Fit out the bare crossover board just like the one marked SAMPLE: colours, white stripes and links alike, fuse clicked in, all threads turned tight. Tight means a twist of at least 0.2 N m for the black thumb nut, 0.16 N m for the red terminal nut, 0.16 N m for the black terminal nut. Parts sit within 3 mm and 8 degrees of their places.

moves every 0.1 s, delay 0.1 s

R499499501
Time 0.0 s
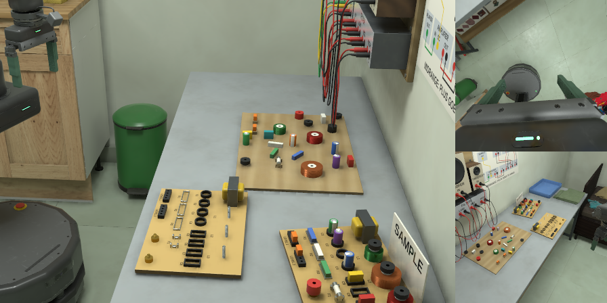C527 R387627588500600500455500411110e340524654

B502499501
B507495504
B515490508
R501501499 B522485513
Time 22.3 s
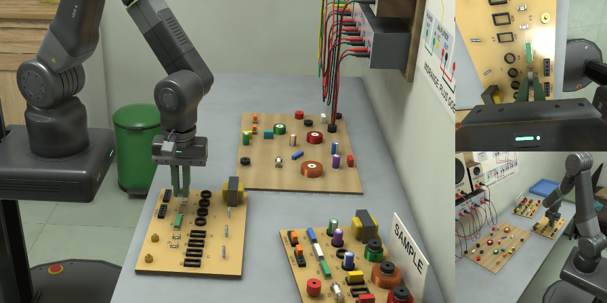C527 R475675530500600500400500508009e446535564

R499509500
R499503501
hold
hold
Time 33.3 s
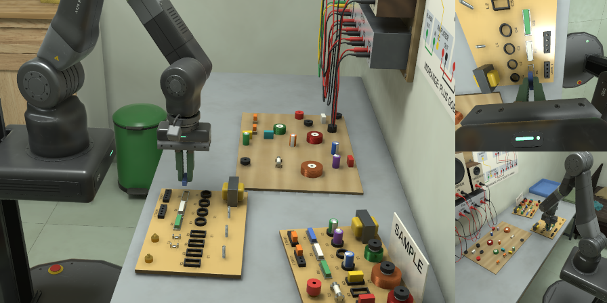C527 R476673544500600500400500507009e444532573

R500517500500500500500
R500510500
hold
R499499501
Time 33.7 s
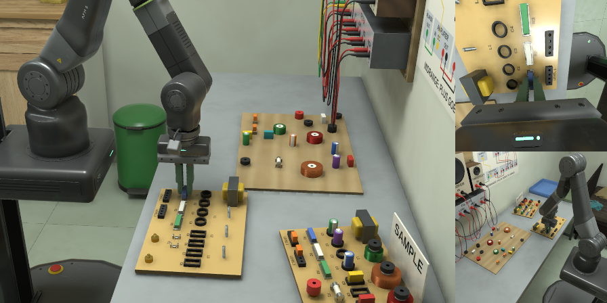C527 R476677543500600500400500507009e448535571

hold
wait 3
R500500501
hold
hold
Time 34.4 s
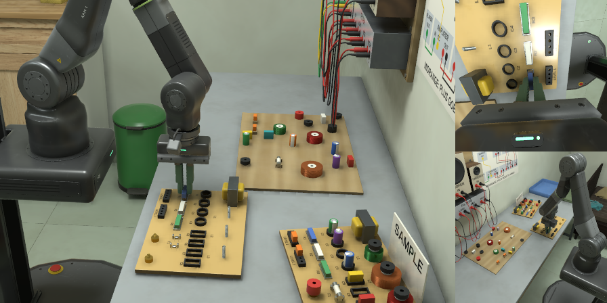C527 R477677544500600500400500507009e448535571

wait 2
R499501501
R499503501
R499505500
R499504500
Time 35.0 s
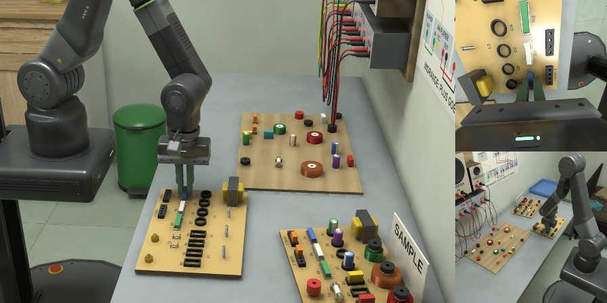C527 R476679544500600500400500507009e449536571

R499503500
hold
hold
R500500501500500500510
hold
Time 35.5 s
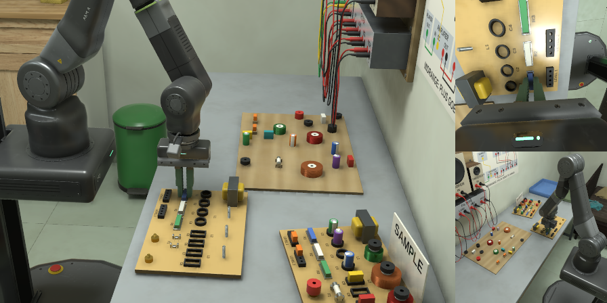C527 R476679544500600500400500507009e450536571

hold
hold
R499499500
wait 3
R499494501
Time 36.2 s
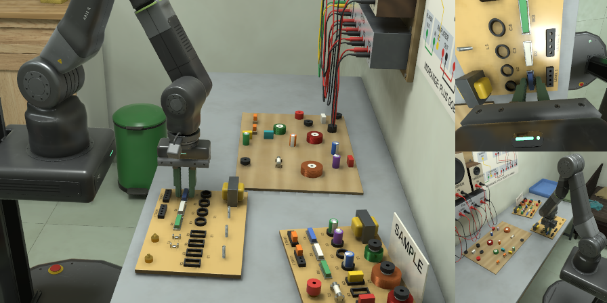C527 R476680544500600500400500507019e450536571

R499488501
R499480501
R501475503500500500513
R508473516500499500500
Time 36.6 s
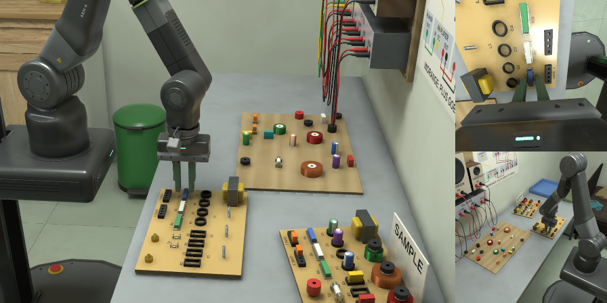C527 R476673544500600500400500507019e443532573

R516474531500498500500
R523483546500497500500
R526493554500496500500
R529499557500496500500
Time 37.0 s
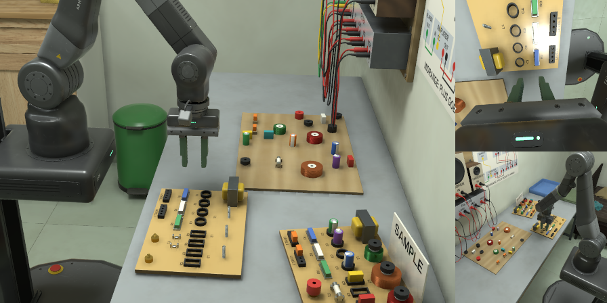C527 R486665562500600499400500503032e440529585

R530500558500496500500
R529500559501495500500
R529500559501495500500
R530500558501495500500
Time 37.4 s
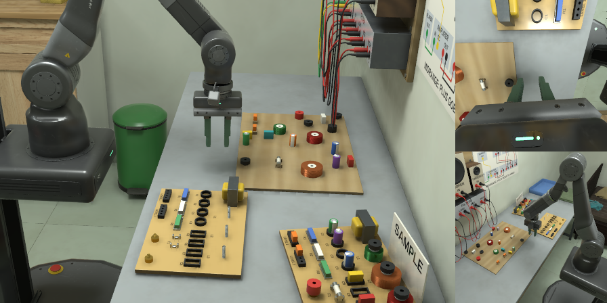C527 R497664583500600499400500497032e445531597

R529501557501495500500
R526505552501496499500
R522510543501497499500
R515514528
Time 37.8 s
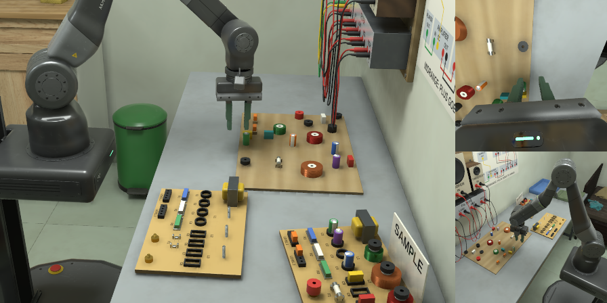C527 R509666607500600499400500491032e451536608

R507514514
R502509505
hold
hold
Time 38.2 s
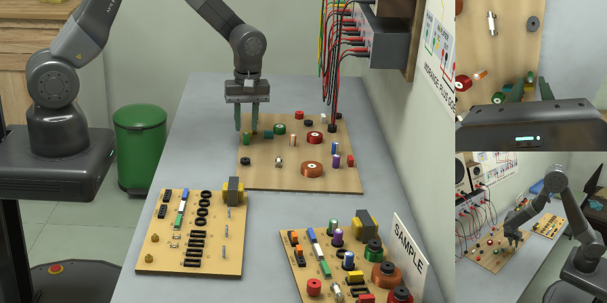C527 R512671612500600500400500490032e455539610

hold
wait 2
R499500498
hold
hold
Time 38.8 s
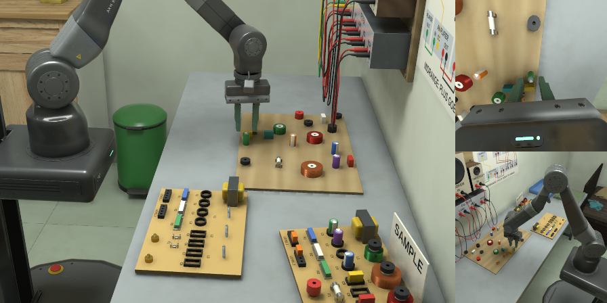C527 R512671612500600500400500490032e455539610

hold
R499505500
R499511500
R499514500
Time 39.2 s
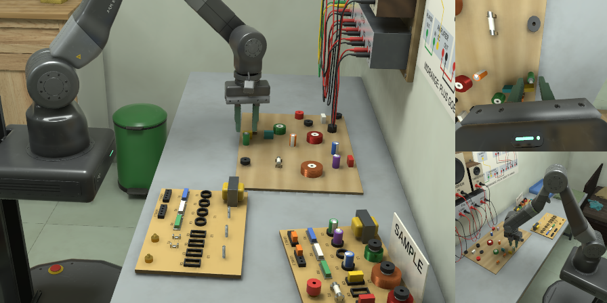C527 R512672612500600500400500490032e457540611

R499513500
R499510500
R499506500
R499502500
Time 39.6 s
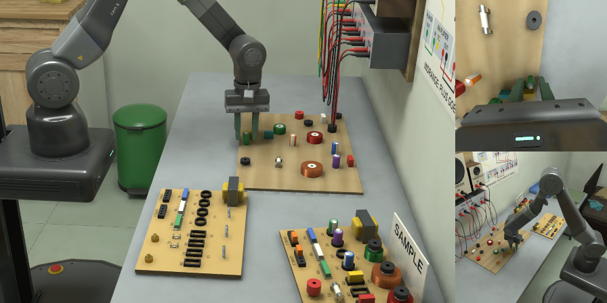C527 R512678612500600500400500490032e460543612

hold
hold
R499499499500500500479
hold
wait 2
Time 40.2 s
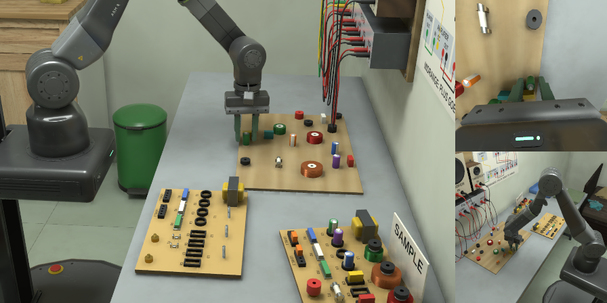C527 R512678612500600500400500490017e460543612

hold
hold
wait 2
R499492500
R499483500
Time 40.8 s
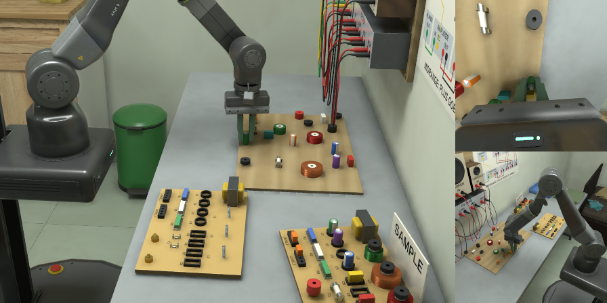C527 R512677612500600500400500490017e459542612

R499474499
R499470497
R496471489500495500500
R493476480500488500500
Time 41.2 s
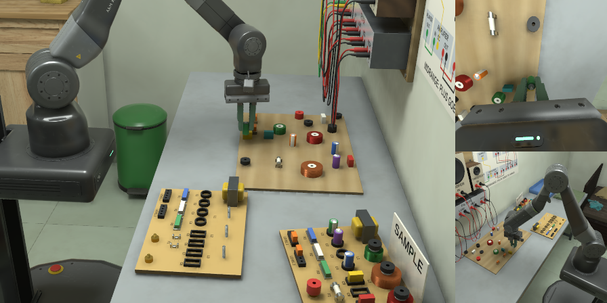C527 R512667611500600500401500489017e451536608

R490484474500477500500
R489491472500467500500
R489496472500462500500
R489499472499461500500
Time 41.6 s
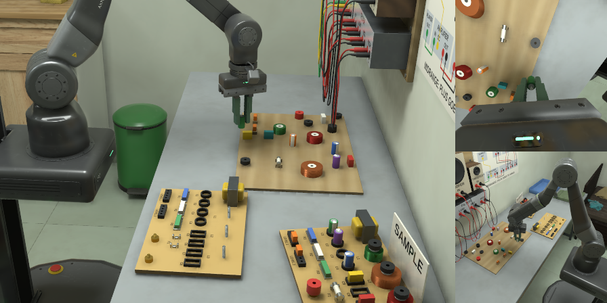C527 R508661600500600501412501453017e446533602

R489500472499461500500
R490499472500461500500
R490499472500461500500
R489499472500461500500
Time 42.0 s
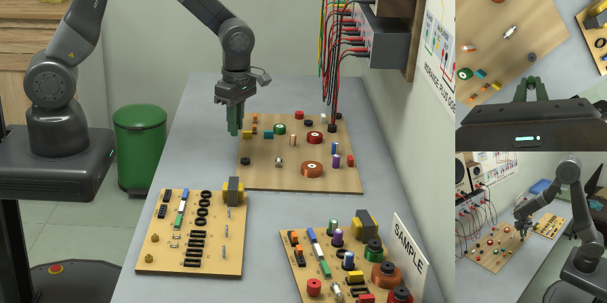C527 R504661589500600501452501412017e445531596

R489500473499461500500
R489499472499461500500
R489499472500461500500
R489500472500461500500
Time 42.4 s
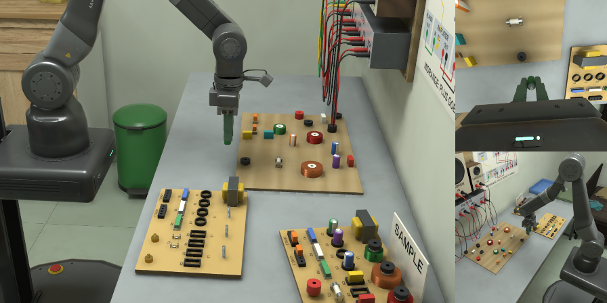C527 R499661577500600500508500400017e443530591

R490500473499461500500
R490499473499461500500
R489499472500461500500
R489500472500462500500
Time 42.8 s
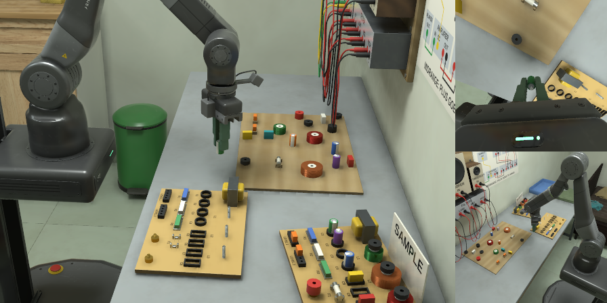C527 R495661565500600500561500421017e442530585

R489500473500462500500
R489502473499462500500
R489506473499465500500
R490510475500471500500
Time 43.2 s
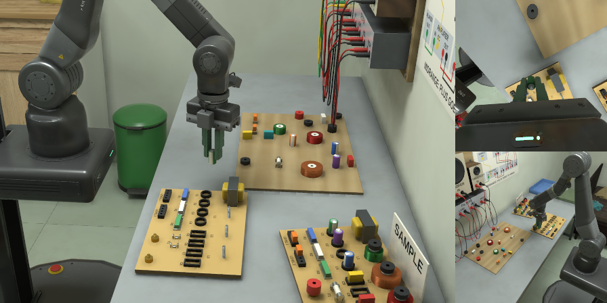C527 R490662551500600500596500471017e442530579

R493517481500483500500
R496524488
R497524495
R498519499
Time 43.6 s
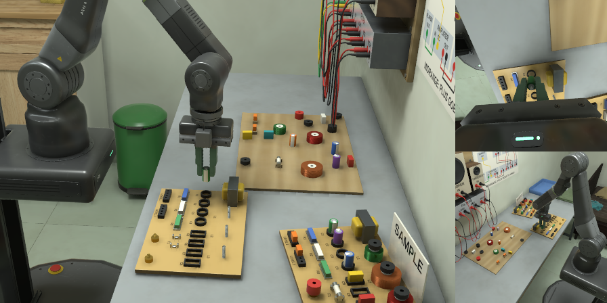C527 R488670546499600500599501486017e448534574

R499510500500499499500
hold
R499499501
hold
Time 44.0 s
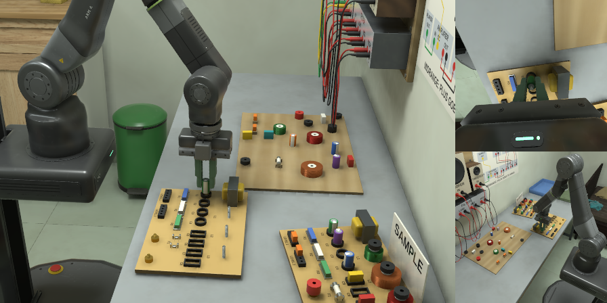C527 R488674545500600500599500487017e450536574

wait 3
R499499501
hold
hold
R500500501
hold
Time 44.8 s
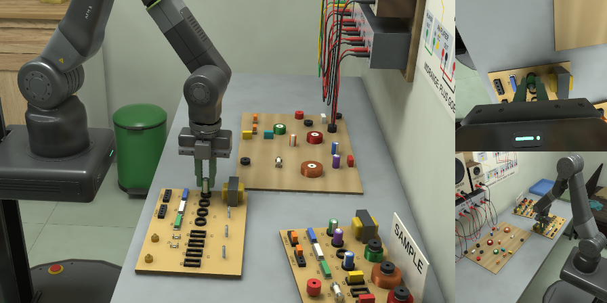C527 R488674546500600500599500487017e450536574

hold
R499501500
R499503500
R500504500
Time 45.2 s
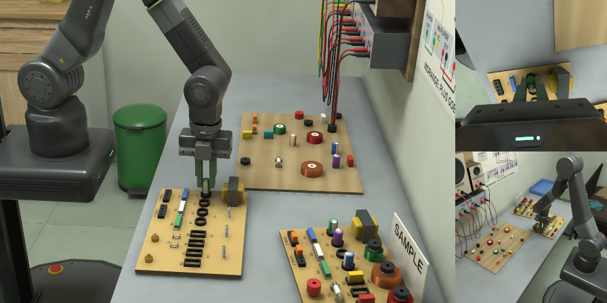C527 R488675546500600500599500487017e451536574

R500505500
R499506501
R499505501
hold
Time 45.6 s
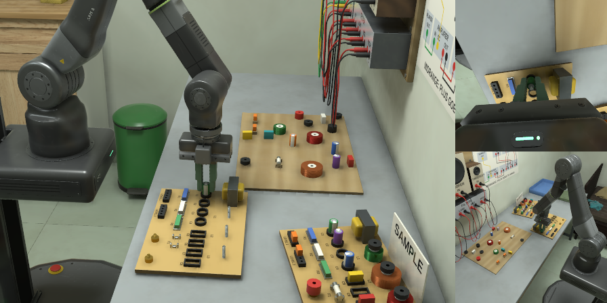C527 R488677546500600500599500487017e453537573

hold
R499502500500501500510
hold
R499502500500500500500
hold
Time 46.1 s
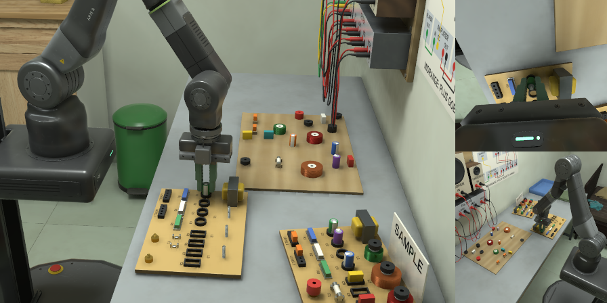C527 R488677546500600500599500486017e453537573

hold
hold
hold
hold
R500488501
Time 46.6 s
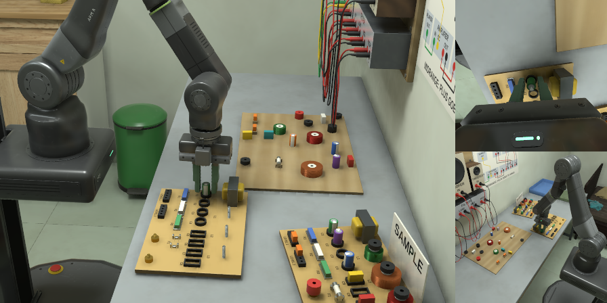C527 R488678546500600500599500486027e453538573

R501476501
R509471505
R520474510502499500500
R537482517506499500500
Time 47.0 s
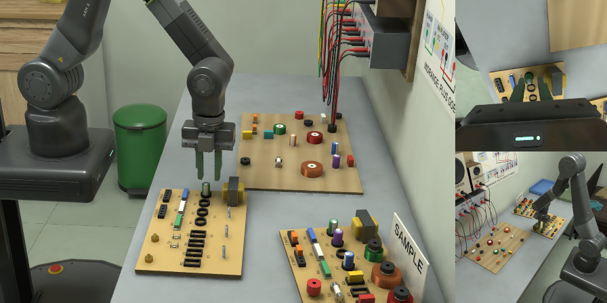C527 R493667548500600501599500487027e447533576

R550490524510498499500
R557496528512498499500
R559498529513498498500
R560499529514497498500
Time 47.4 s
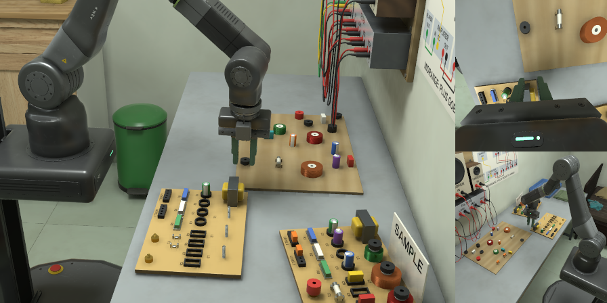C527 R516665559501599517599501489027e457540577

R559499528514497498500
R559499529513498498500
R559499529513498499500
R559499529513498499500
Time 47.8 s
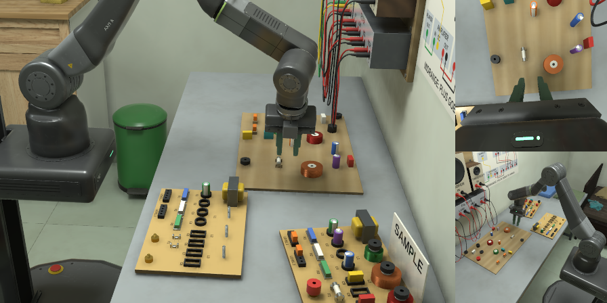C527 R542664571502593535600501493027e472552577

R558500527513498499500
R552503525511498499500
R544508521509499499500
R528512513506499499500
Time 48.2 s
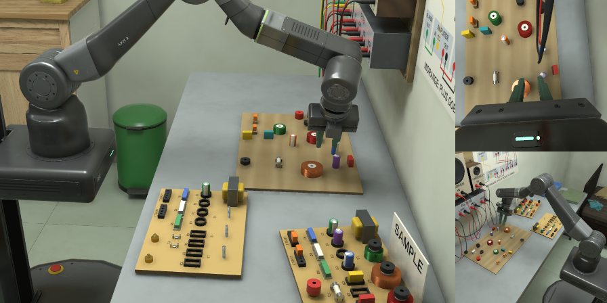C527 R564666581501587550600501497027e486569577

R514514506
R505509502
R501503501500501499500
hold
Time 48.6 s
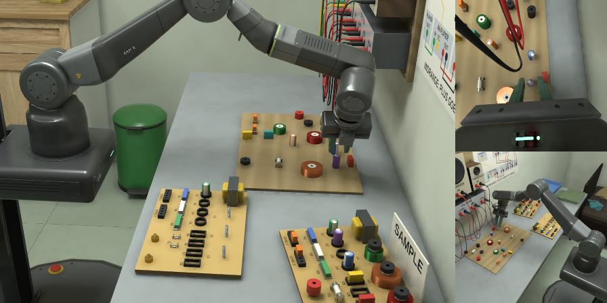C527 R568670583501586552600501497027e489574577

hold
hold
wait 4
R498505501
R497511501
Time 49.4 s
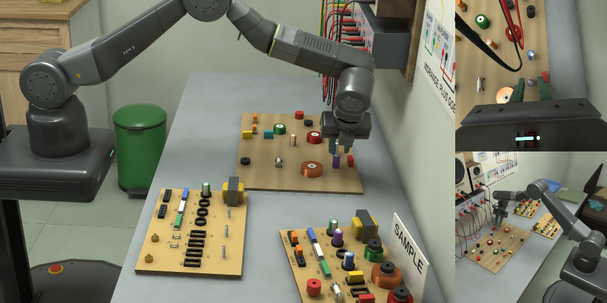C527 R568670583502586552600500497027e489574577

R498514501
R499513500
R499510500
R499506500
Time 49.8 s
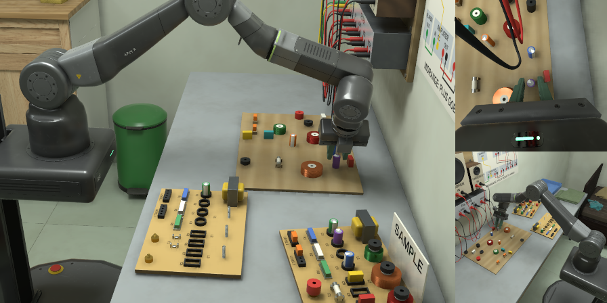C527 R568676583501586552600500497027e490577577

R499503501
hold
hold
R499499500500500500485
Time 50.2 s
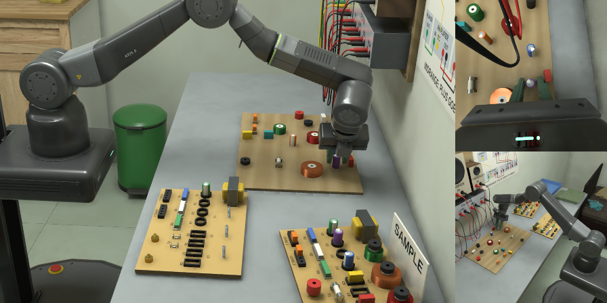C527 R568677583501586552600500497027e491577577

hold
hold
hold
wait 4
R499492500
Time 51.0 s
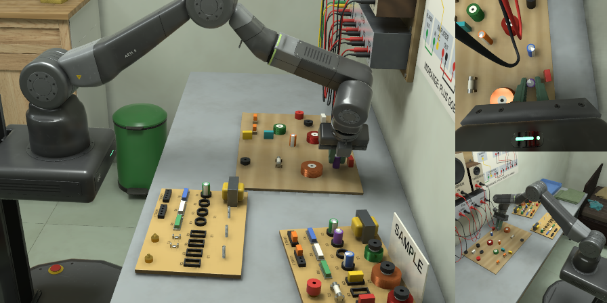C527 R568677583501586552600500497017e491577577

R499483500
R498473500
R496468498
R483469490500503500500
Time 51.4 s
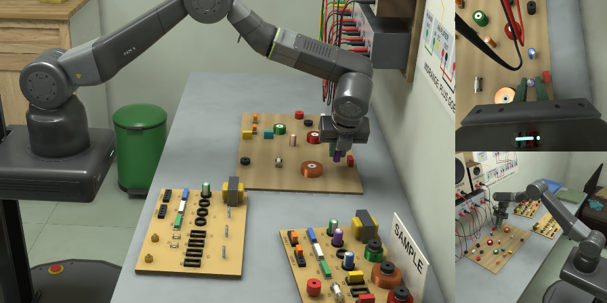C527 R567669583502586552600500497017e487572577

R467474482500507500500
R454483474500512500500
R448493470500515500500
R445498468500517500500
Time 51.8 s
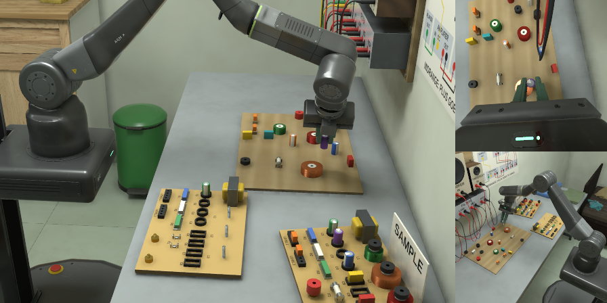C527 R552660574509586551599500483017e474555573

R444499467500517501500
R444499467500517501500
R444500467499517501500
R444499468499517500500
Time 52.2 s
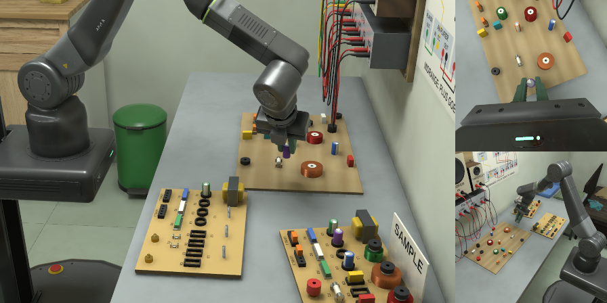C527 R526660559523585547590500456017e458542566

R444499468499517500500
R444499467500518501500
R445501468500517501500
R449505471500515500500
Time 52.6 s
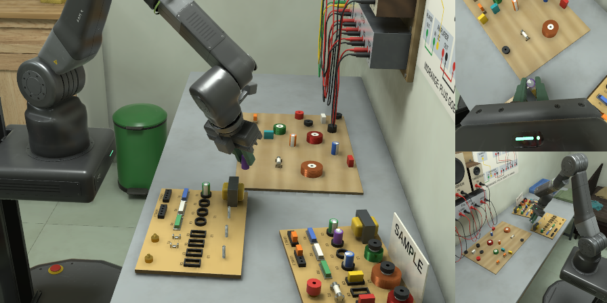C527 R502660545534585539575500434017e442534561

R456511475500512500500
R470519483500507501500
R484525491
R494524497
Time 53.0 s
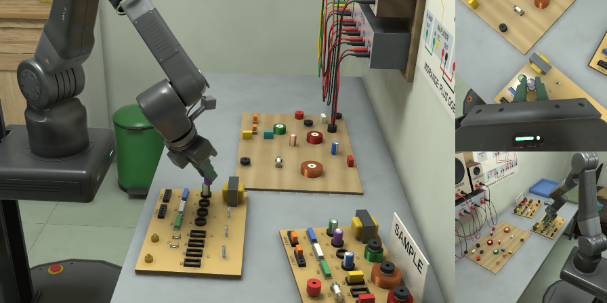C527 R488668537538586535567501426017e439536554

R499519500499500500500
R500510501
hold
hold
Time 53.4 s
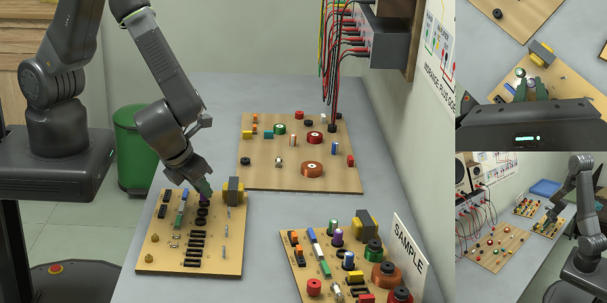C527 R488673536538586534567500426017e443538551

hold
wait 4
R500500501
R500501501
R500503501
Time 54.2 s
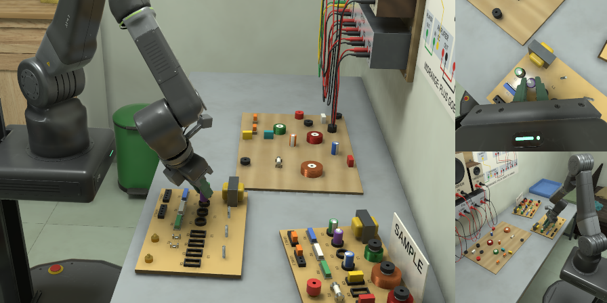C527 R488674537538586534567500426017e443538551

R500505501
R499506501
R499506501
R499504501
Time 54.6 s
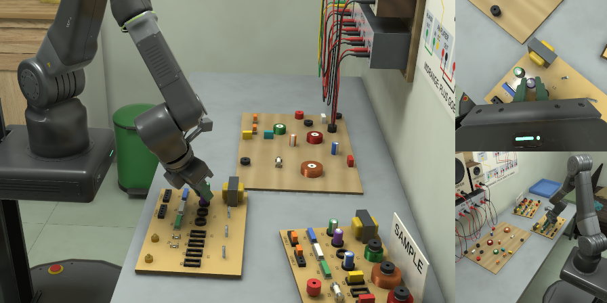C527 R488676537538586534567500426017e444540549

hold
hold
R500501501500500500510
R500501501500500500507
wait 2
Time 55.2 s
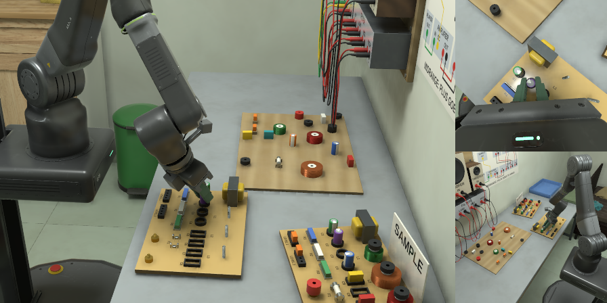C527 R488676537538586535567500426025e445540549

hold
hold
hold
hold
hold
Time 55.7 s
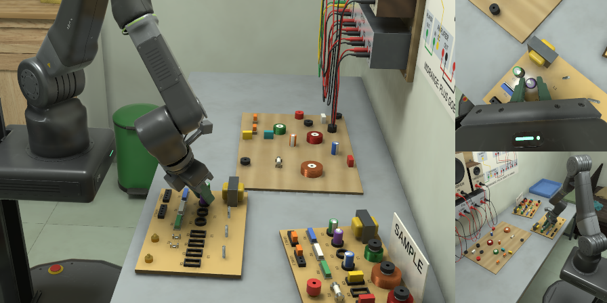C527 R488677537538586535567500426024e445540549

hold
R499488501
R499476502500500500503
R502471510
R505474520499502501500
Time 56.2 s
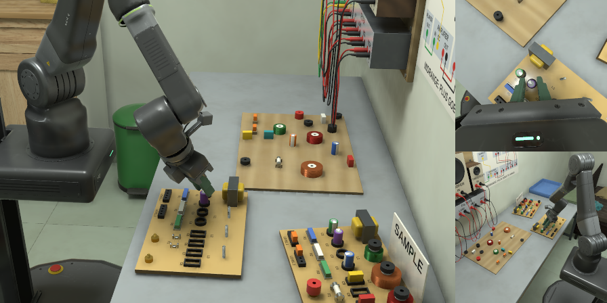C527 R489667539538586534566500425027e440536554

R510482535496506504500
R514491547494510507500
R516497554494513509500
R516499556494514509500
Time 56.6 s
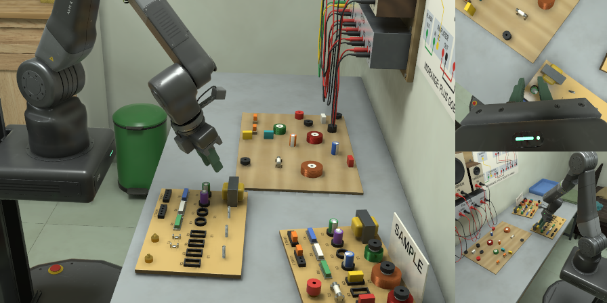C527 R494664556534591523556500417027e438529572

R516500557494514509500
R516500557495514510500
R516500557495514510500
R516500557496514510500
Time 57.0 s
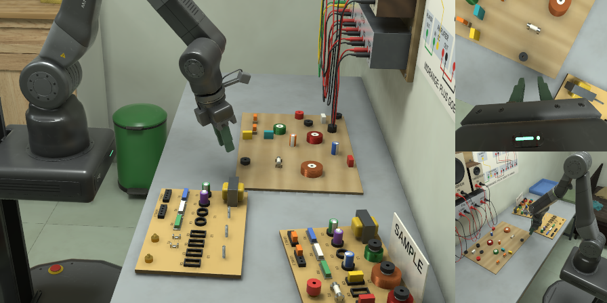C527 R502664580523597509539500408027e441529591

R515501557497514510500
R515501556497514511500
R515501556498514511500
R515502554499513510500
